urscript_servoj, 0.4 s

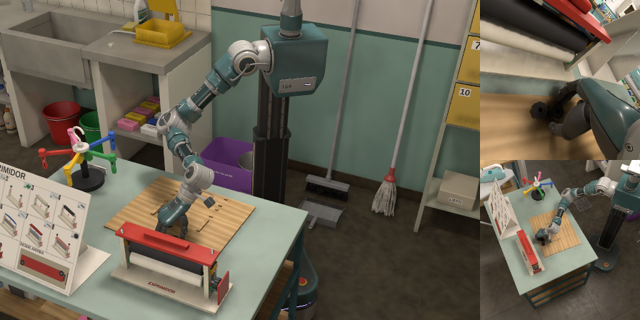R joints -2 48 -3 100 11 -87 81, 438 -479 28, -1 0 -100, 31 -95 0, 44, tips 15 17 124, 24 77 125, 6 76 126, -10 40 66, -21 39 60. Torso joints 816. Base. Camera 1717 -585 1171, -81 20 -55, 23 97 2
servoj([-0.0345, 0.8347, -0.0529, 1.7381, 0.1905, -1.5125, 1.4194])
rq_move(137)
set_thumb([0.015, 0.017, 0.124])
set_index([0.024, 0.077, 0.125])
set_middle([0.006, 0.076, 0.126])
set_ring([-0.010, 0.040, 0.066])
set_little([-0.021, 0.039, 0.060])
set_torso([0.816])
set_base([0.000, 0.000, 0.0000])

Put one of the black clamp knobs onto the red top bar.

servoj([-0.0357, 0.8333, -0.0533, 1.7365, 0.1882, -1.5086, 1.4207])
rq_move(159)
set_thumb([0.015, 0.022, 0.124])
set_index([0.023, 0.072, 0.125])
set_middle([0.006, 0.071, 0.126])
set_ring([-0.010, 0.040, 0.065])
set_little([-0.021, 0.040, 0.059])
set_base([0.000, 0.000, 0.0002])
